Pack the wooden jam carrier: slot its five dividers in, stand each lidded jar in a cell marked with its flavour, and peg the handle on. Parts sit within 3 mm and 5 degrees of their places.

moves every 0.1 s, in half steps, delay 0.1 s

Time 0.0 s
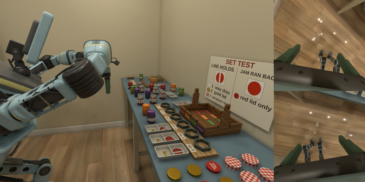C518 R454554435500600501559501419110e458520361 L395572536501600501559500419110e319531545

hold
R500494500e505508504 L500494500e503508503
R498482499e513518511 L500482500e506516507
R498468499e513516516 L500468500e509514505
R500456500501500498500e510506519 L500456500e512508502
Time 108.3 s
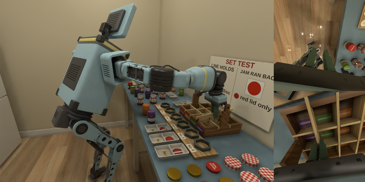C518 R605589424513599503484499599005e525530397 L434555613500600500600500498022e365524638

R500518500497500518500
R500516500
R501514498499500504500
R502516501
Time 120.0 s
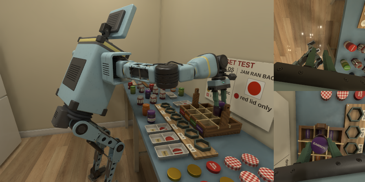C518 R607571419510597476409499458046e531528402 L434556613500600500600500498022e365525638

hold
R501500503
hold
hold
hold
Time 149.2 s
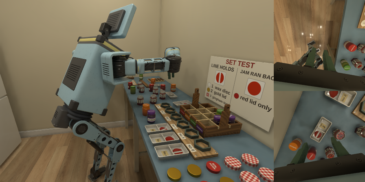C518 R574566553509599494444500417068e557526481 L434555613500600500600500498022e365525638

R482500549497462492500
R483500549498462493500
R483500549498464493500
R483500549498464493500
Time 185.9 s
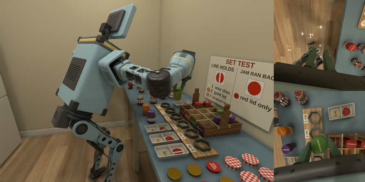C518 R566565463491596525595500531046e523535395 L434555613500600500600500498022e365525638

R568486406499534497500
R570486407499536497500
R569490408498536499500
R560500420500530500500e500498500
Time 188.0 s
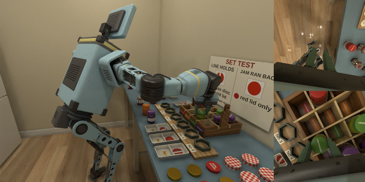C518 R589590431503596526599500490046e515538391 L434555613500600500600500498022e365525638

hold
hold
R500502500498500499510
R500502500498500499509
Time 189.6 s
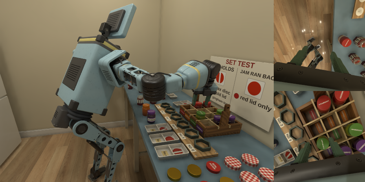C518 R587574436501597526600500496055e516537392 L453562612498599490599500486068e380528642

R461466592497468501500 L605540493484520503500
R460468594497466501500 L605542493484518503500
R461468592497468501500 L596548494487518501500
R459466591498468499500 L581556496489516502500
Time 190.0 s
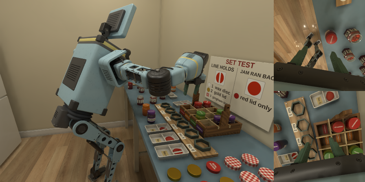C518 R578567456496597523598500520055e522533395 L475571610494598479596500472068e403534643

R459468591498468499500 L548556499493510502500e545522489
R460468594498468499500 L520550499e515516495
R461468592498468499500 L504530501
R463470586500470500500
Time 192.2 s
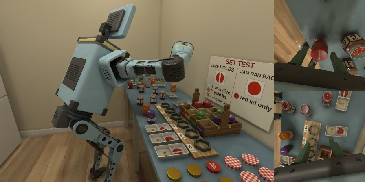C518 R564555489489598517583499556055e541523412 L484594609491597476594500466068e413546639

L500500500500500500460
L500500500500500500460
L500500500500500500460
L500500500500500500460
L500500500500500500490
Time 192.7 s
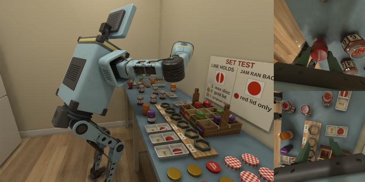C518 R564555489489598517583499556055e541523412 L484594609491597476594500466047e413546639

L500500500500500500490
L500500500500500500490
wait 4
L500474500
L501446498
L510420491
L520408480e530456499
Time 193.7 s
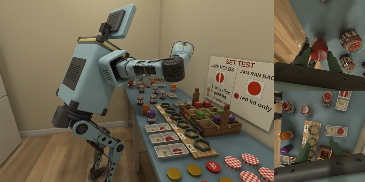C518 R564555489489598517583499556055e541523412 L484587609491597476594500466046e413543640

L539412465e550454491
L549426455
L546448458
L533464470
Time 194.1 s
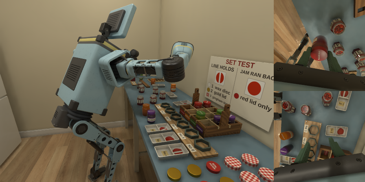C518 R564555489489598517583499556055e541523412 L492570601491597476594500466046e423535638

L517482483
hold
hold
hold
hold
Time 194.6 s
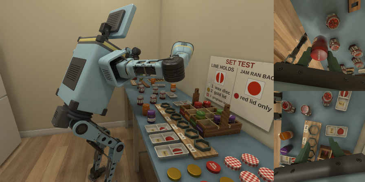C518 R564555489489598517583499556055e541523412 L496567598491597476594500466046e429533636

hold
B500500495
B500500487
B500500477
B500501468
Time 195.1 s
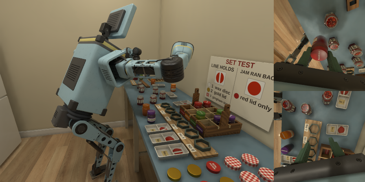C518 R564555487490598517584499555055e539523410 L497567597491597476593500465046e431533635

B500501459
B500500451
B501500445
B501501438
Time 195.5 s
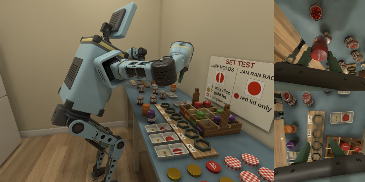C518 R560555467492598518590499543055e528523397 L510567586488597477588500452046e447533633

B500501432
B500501426
B500500423
B500500420
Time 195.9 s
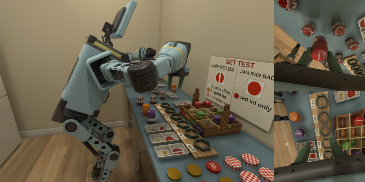C518 R552555443495598519597499526055e505523378 L524567569484597480578500437046e473533626

B500501418
B500501418
B501501419
B501501422
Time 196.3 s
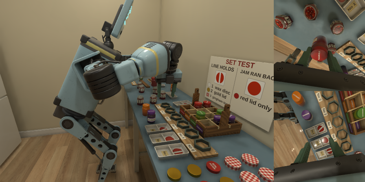C518 R531555410501598520600499498055e472523362 L538567538479597485557500418046e502533610

B500501424
B500500427
B500500433
B500501439
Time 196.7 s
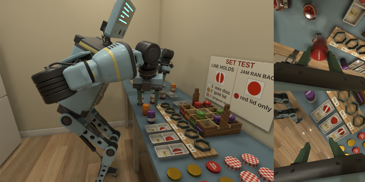C518 R508555387506598519597499476055e439523354 L543567511476597490538500407046e525533589

B500501445
B501500453
B500500462
B500500470
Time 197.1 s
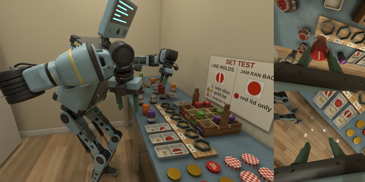C518 R489555375508598518592499461055e414523353 L544567492475597494523500403046e538533570

B500500479
B500500488
hold
hold
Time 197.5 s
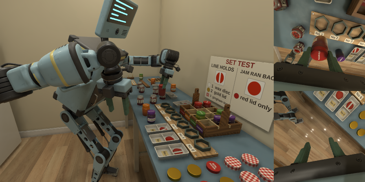C518 R482555372509598518590499456055e404523354 L543567485475597496517500401046e542533562

hold
hold
hold
L512498492500492500500
L525496484500482500500
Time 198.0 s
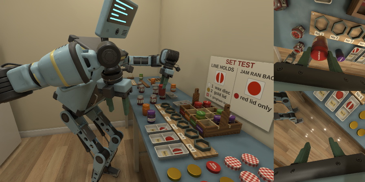C518 R482555372509598518590499456055e404523354 L543567485475597495518500402046e542533562

L537494476500472500500
L546492470500466500500
L551492468500462500500
L553494467501462498500
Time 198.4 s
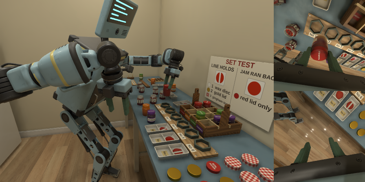C518 R482555372509598518590499456055e404523354 L552565480476596490539500408046e543532558

L553494467501462498500
L551492468500462500500
L551492468498462499500
L553492469499462497500
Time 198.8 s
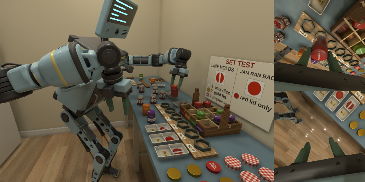C518 R482555372509598518590499456055e404523354 L563564473479596484563501423046e543530551

L553494469501462498500
L553494469500462500500e495482457
L551492468500462500500e494478455
L551494468501464498500
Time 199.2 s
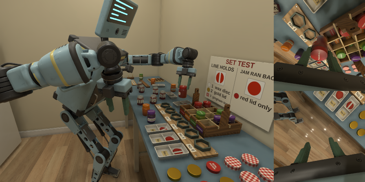C518 R482555372509598518590499456055e404523354 L574563466485597479583500444046e542527542

L544508474501468498500
L534518479498476499500
L519534488498486499500
L508540497500494500500
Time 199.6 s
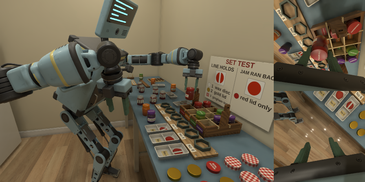C518 R482555372509598518590499456055e404523354 L583566460490596476593500463046e540525533

L503526499
L500508500
hold
hold
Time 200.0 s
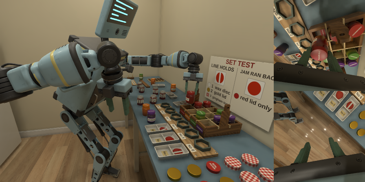C518 R482555372509598518590499456055e404523354 L583570460491597476593500464046e540528532

L499520502
L497542501
L497558501
L499562502
L501556503
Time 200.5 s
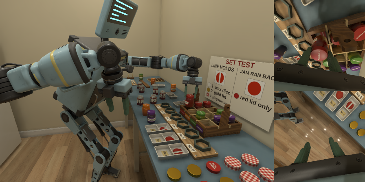C518 R482555372509598518590499456055e404523354 L583578460490597476593500464046e540533534

L500542500e497518501
L500532500e497512501
L500526500e497510501
L499516502e499506502
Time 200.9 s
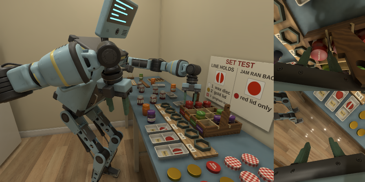C518 R482555372509598518590499456055e404523354 L583588460491597476593500464046e540538534

hold
hold
L500500500
hold
L500502500500500500510
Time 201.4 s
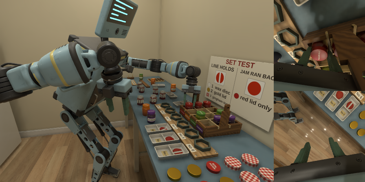C518 R482555372509598518590499456055e404523354 L583590460491596475593500464046e539539534

L500502500500500500509
hold
L500500500
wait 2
L500472500
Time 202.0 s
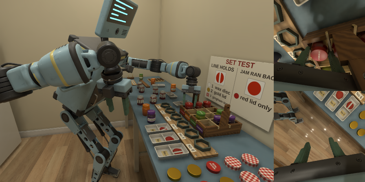C518 R482555372509598518590499456055e404523354 L583590460491597476593500464055e539539534

L499442502
L497414514503500499500
L491406531503502499513
L484418560505506498500e513460567
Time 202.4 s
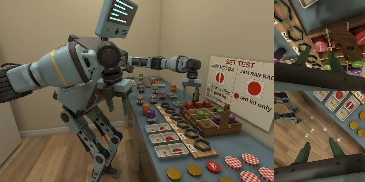C518 R482555372509598518590499456055e404523354 L583577462491597477593500464055e540534535

L477444588507508498500e512474592
L471472605509508499500e507490605
L468490612510510497500
L468500614510510497500
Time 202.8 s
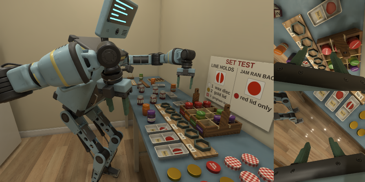C518 R482555372509598518590499456055e404523354 L578566481492598482591499459068e543528554

L468502614510510497500
L468502614510510497500
L468502614510512497500e471496600
L468502614510512497500
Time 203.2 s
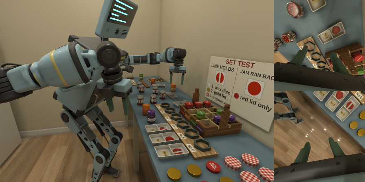C518 R482555372509598518590499456055e404523354 L572566503495599488588499453068e540529577

L468502614510510495500
L468502612510510495500
L468502612510510497500
L470502613508510497500
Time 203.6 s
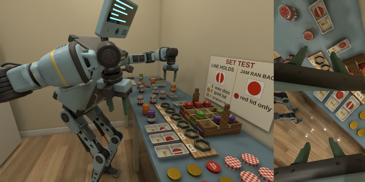C518 R482555372509598518590499456055e404523354 L565566530498600496584499445068e531529597

L470500613508510495500
L469500610508510495500
L469500610508510495500
L470500613508510495500
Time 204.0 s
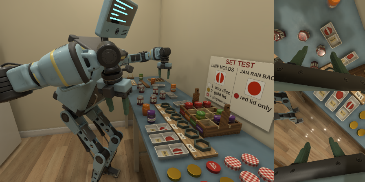C518 R482555372509598518590499456055e404523354 L559567552502600501580499440068e517528615

L470500613508510495500
L469498610508510495500
L469498610508508495500
L471500611508508495500e405494541
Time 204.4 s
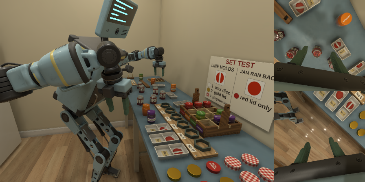C518 R482555372509598518590499456055e404523354 L553567576507600507575499434068e498527629

L471500611508510495500e401500535
L471500611507510492500e403502525
L471498611507510492500
L470500608507510494500
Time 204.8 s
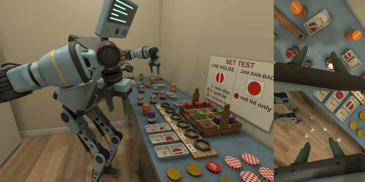C518 R482555372509598518590499456055e404523354 L546567603514598512570499428068e476526637

L471500611508510495500
L471498611507510492500
L471498611507510492500e424506497
L469500610507510492500e432508493
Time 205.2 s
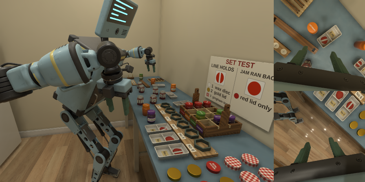C518 R482555372509598518590499456055e404523354 L540566627520597516564500423068e457526638

L472500609507510492500e441508493
L471498611507510492500e450504492
L471498611507510492500e454508491
L471498611505510491500e469512492
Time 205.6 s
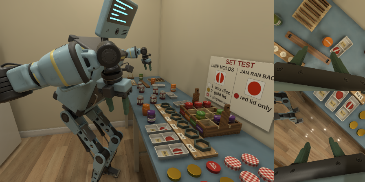C518 R482555372509598518590499456055e404523354 L534566652527595519558500419068e444527637

L471498611505510491500e472510494
L472498609505510491500e484510496
L472500609507508492500e491514496
L472500609507508492500
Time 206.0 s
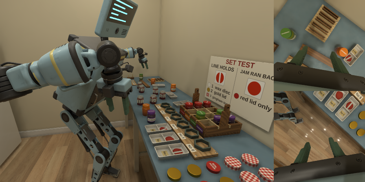C518 R482555372509598518590499456055e404522354 L527566676534592520552499414068e438529636

L472498609506510489500
L473504610506510489500
L474514603505510491500
L478542586505508493500
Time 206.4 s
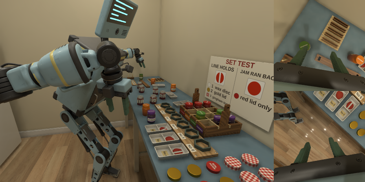C518 R482555372509598518590499456055e404523354 L521567699542588521546499411068e441532636

L485570563504506495500
L494572534
L499556513
L502530501
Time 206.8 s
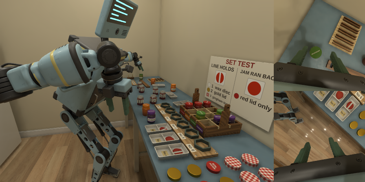C518 R482555372509598518590499456055e404523354 L518580711545587521542500409068e447537637

hold
hold
L500500500
L500504500
L500516504
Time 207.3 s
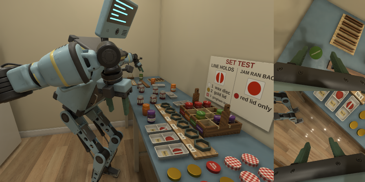C518 R482555372509598518590499456055e404523354 L518582711545587521542500409068e448538637

L499528508501500498500
L499536508
L498540506
L499536504
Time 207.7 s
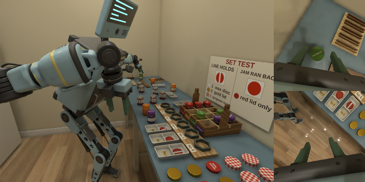C518 R482555372509598518590499456055e404523354 L518588712546586521542500409068e449541637

L499528502
L500516500
hold
L500500500
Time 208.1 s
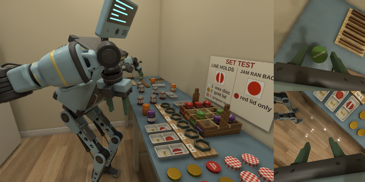C518 R482555372509598518590499456055e404523354 L518594713546586521542500409068e450543637

hold
L500500500500500500460
L500500500500500500460
L500500500500500500460
L500500500500500500460
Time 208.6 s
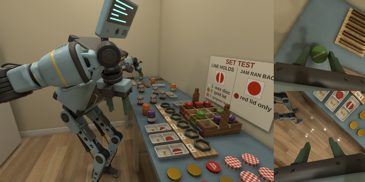C518 R482555372509598518590499456055e404523354 L518594713546586521542500409048e450543637

L500500500500500500490
L500500500500500500490
L500500500500500500490
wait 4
L500472500
L501444496
L509426482
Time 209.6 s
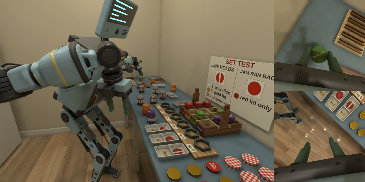C518 R482555372509598518590499456055e404523354 L518590713546586521542500409047e450542637

L516422463
L527442435e463486497
L536468411e458500493
L542484400
